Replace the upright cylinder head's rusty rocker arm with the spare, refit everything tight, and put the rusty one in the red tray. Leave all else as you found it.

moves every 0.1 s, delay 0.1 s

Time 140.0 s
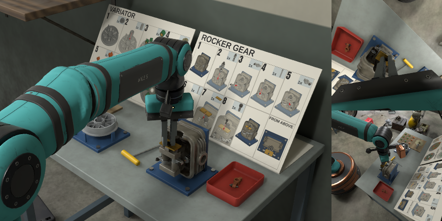C530 R502659486499600500401499516008

R500498499500577499500
R500498499500577500500
R500498499500578500500
R500498499500578500500
R500498499500578500500
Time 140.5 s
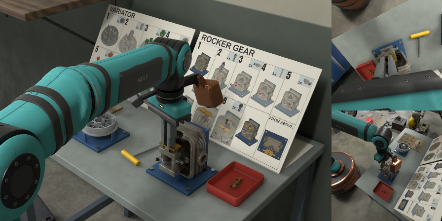C530 R502659486500600501465499594008

R500498499500577500500
R500498499500577500500
R500498499500577500500
R500498499500577501500
R500498499500578501500
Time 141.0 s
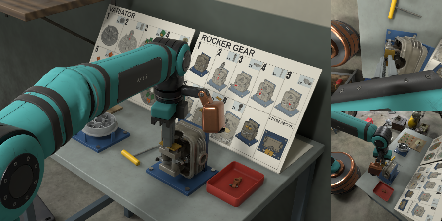C530 R502659486500600501563499577008

R500498499500578501500
R500498499500578501500
R500498499500574501500
R500498499500554501500
R500498499500531501500
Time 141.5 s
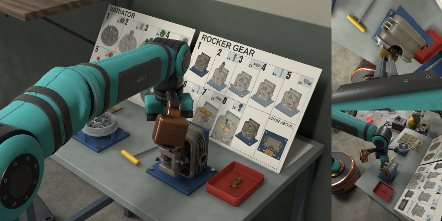C530 R502659486501600500600499496008

hold
hold
R500498499500502500500
hold
hold
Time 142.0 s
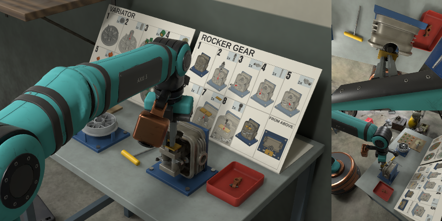C530 R502659486500600500598500478008

hold
R500498499500500500510
R500498499500500500506
R500498499500496500500
R500499499500477500500
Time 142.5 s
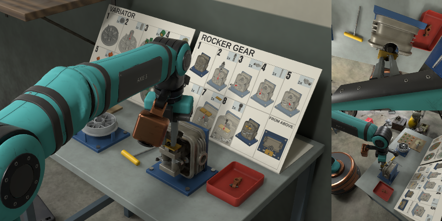C530 R502659486500600500598500478014

R500499499500454500500
R500499499500436500500
R499499499500427500500
R499498499500424500500
R499498499500423499500
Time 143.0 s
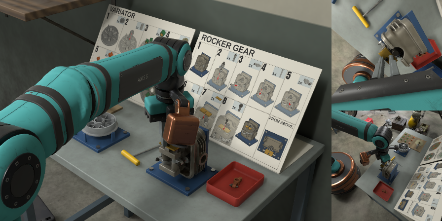C530 R502659486500600500585500552014

R500498499501423499500
R500499498501423500500
R500499498500422500500
R500499498500422500500
R500499499501422499500
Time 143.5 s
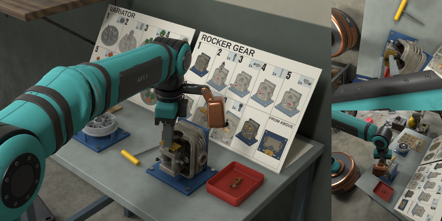C530 R502659486500600500497500600014

R500499499501423500500
R500498499501423500500
R500498499500423500500
R500498499500423500500
R500499499501422500500
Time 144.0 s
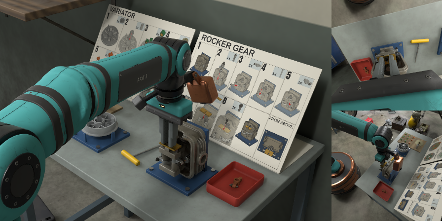C530 R502659486500600500412500548014

R500499499501422500500
R500499498501422500500
R500499498500423500500
R500498499500423500500
R500498499500423500500
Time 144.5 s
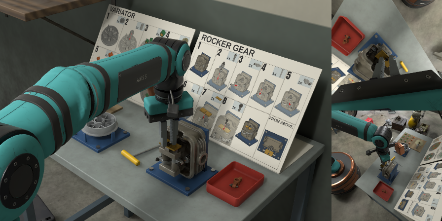C530 R502659486500600500415500448014

R500498499500423500500
R500499499500423500500
R500499499500422500500
R500499499500422500500
R500499499499422500500
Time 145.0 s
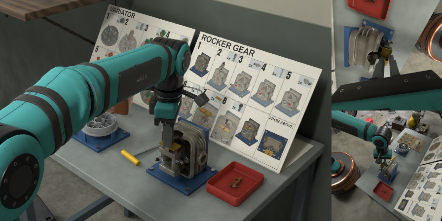C530 R502659486500600501513501401014

R500499499499423500500
R500499499500427500500
R500498499500446500500
R500498499500468500500
hold
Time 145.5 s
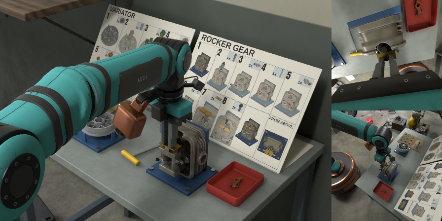C530 R502659486500600501578501437014

hold
hold
hold
R500499498500500500485
hold
hold
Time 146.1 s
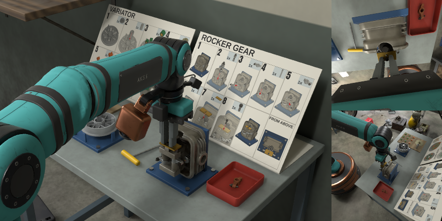C530 R502659486500600500580500440008

hold
R500499499500504500500
R500499499500524500500
R500499499500546500500
R500499499500564500500
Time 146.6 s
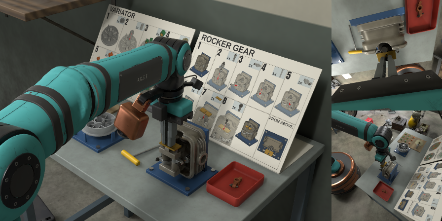C530 R502659486500600500560500420007

R499499499500572500500
R499499499501576500500
R499499499501577500500
R500499499501577500500
R500499499501577500500
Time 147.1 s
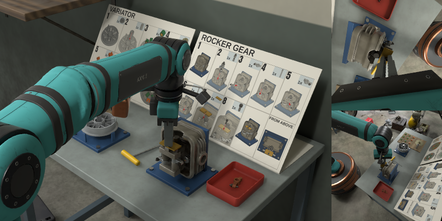C530 R502659486500600500473500404007

R500499499501577500500
R500499499501578500500
R500499499501578500500
R500499499501578500500
R500499499500577500500
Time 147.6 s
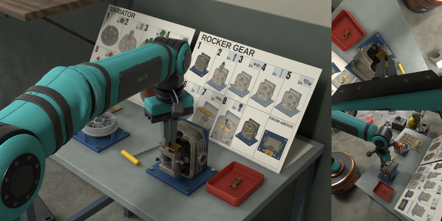C530 R502659486500600500401500485007

R500499499500577500500
R500499499500577500500
R500499499500577499500
R500499499500578499500
R500499499500578500500
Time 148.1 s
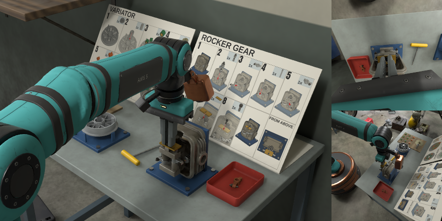C530 R502659486500600500430500571007

R500499499500578500500
R500499499500577500500
R500499499500577500500
R500499499499577500500
R500499499499577500500
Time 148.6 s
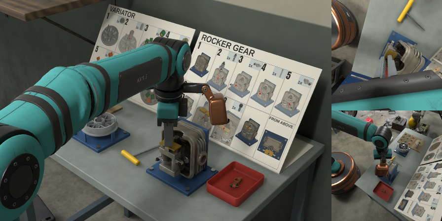C530 R502659486500600501526499596007

R500499499500577500500
R500499499500578501500
R500499499500578501500
R500499499500578501500
R500498499500574501500
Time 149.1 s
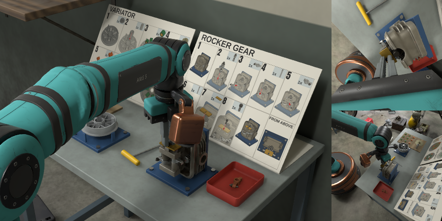C530 R502659486500600500599500515007

R500498499500554501500
R500498499500531501500
hold
R500498499500505500500
hold
